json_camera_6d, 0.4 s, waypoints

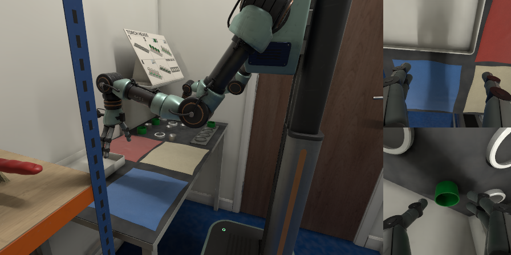R -71 -103 1487, -24 68 69, -90 12 -43, 73, tips 0 -46 146, 12 45 147, -12 44 147. L -283 68 786, -3 94 34, 32 -31 90, 126, tips 0 75 145, 12 -74 147, -12 -74 147. Base. Camera 1216, 3 -94 -34
{"right": {"position": [-0.071, -0.103, 1.487], "rotation": [0.376, 0.722, -0.581, -0.896, 0.124, -0.427], "gripper": 0.073, "thumb": [0.000, -0.046, 0.146], "index": [0.012, 0.045, 0.147], "middle": [-0.012, 0.044, 0.147]}, "left": {"position": [-0.283, 0.068, 0.786], "rotation": [-0.948, -0.134, 0.289, 0.317, -0.313, 0.895], "gripper": 0.126, "thumb": [0.000, 0.075, 0.145], "index": [0.012, -0.074, 0.147], "middle": [-0.012, -0.074, 0.147]}, "base": [0.000, 0.000, 0.000]}

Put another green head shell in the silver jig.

{"right": {"position": [-0.078, -0.085, 1.506], "rotation": [0.376, 0.722, -0.581, -0.896, 0.123, -0.427], "gripper": 0.073, "thumb": [0.000, -0.046, 0.146], "index": [0.012, 0.045, 0.147], "middle": [-0.012, 0.044, 0.147]}, "left": {"position": [-0.283, 0.068, 0.787], "rotation": [-0.948, -0.134, 0.288, 0.317, -0.314, 0.895], "gripper": 0.126, "thumb": [0.000, 0.075, 0.145], "index": [0.012, -0.074, 0.147], "middle": [-0.012, -0.074, 0.147]}, "base": [0.000, 0.000, 0.000]}
